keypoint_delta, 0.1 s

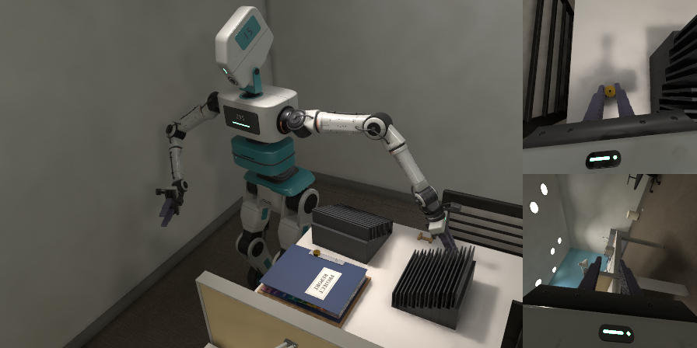R -531 1043 1508, -11 0 -99, -6 100 1, 40. L 592 1124 1242, 40 90 -19, -43 0 -90, 24. Base. Camera 1891, -5 50 87, 99 11 0

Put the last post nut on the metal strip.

R500500500 L500500500510500521490500479 B500500500
